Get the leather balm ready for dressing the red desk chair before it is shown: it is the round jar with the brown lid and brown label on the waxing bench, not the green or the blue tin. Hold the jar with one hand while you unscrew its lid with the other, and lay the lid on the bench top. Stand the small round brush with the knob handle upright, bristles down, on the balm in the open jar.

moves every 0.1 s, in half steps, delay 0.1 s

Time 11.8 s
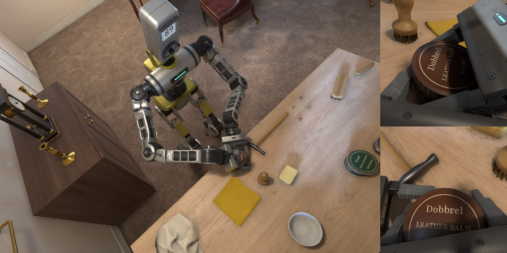C556 R511727338568571519526500404084e405701344 L502726332508541409400501492078e515726448

R498546526500450500500
R496546528500448500500
R495546530502446500500
R493544531504448501500
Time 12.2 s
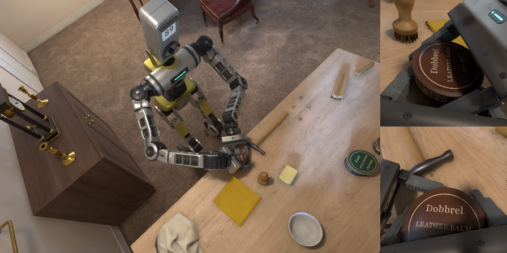C556 R510728340561571534550498413084e410700345 L502727333508542410400502491078e515726448

R493544529504458501500
hold
hold
hold
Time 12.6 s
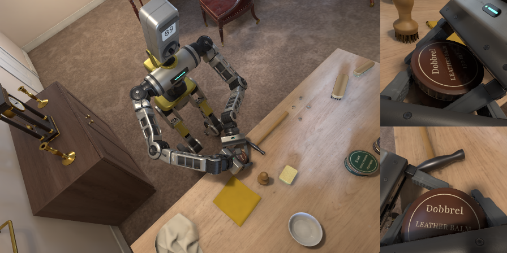C556 R510728341557571540559499419084e413699346 L502727333510542410400504491079e515726448

R499524512504494501500
R500506502504506501510
R497498497504508499506
R494494499502506498500
